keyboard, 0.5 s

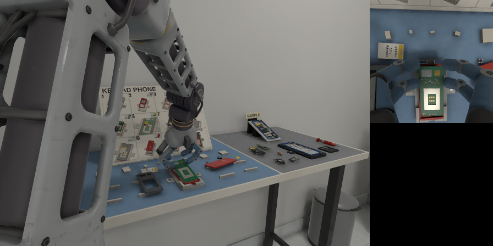R -23 285 666, -10 92 38, 91 -8 41, 34, tips 18 -25 130, 18 25 130, -18 27 131, -18 -28 131. Base. Camera 323, 0 23 97, 100 0 0

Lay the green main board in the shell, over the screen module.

> d1 f10 k6 l3 middle 0 -2 -1 ring 0 2 -2
